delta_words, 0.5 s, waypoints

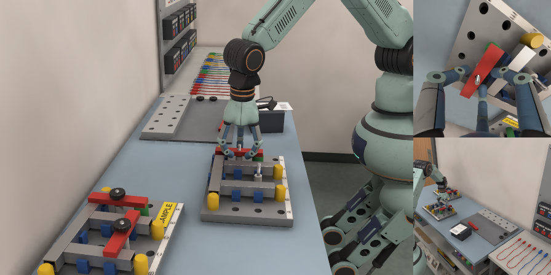R 85 446 906, 0 100 6, -10 6 -99, 40, tips 0 -34 147, 21 15 146, -21 14 145. Base. Camera 1370, 0 41 91, 100 0 0

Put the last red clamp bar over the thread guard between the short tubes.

R up 12 away 2 cw 1 open 5t500503499i506501500m494502502 B500500500
